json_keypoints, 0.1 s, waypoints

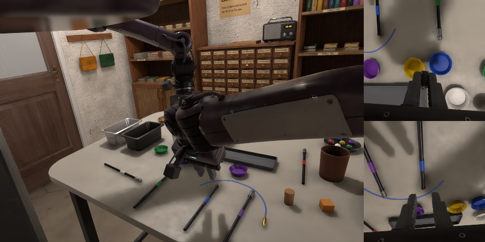R 303 -23 89, 43 12 -90, -20 98 4, 22. L 437 150 126, -24 -22 -95, -2 98 -22, 10. Base. Camera -80 -321 422, 67 65 -36, 66 -74 -9
{"right": {"points": [251.6, -37.4, 196.7, 306.7, -43.5, 88.2, 298.5, -2.0, 90.0]}, "left": {"points": [466.0, 176.4, 239.7, 437.2, 165.0, 122.8, 437.7, 135.5, 129.5]}, "base": [0.0, 0.0, 0.000]}

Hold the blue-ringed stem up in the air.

{"right": {"points": [259.4, -27.3, 163.1, 299.6, -42.7, 49.1, 293.3, -0.9, 49.1]}, "left": {"points": [466.4, 175.9, 239.8, 436.9, 160.2, 124.0, 437.4, 140.4, 128.4]}, "base": [0.5, 0.4, -0.001]}
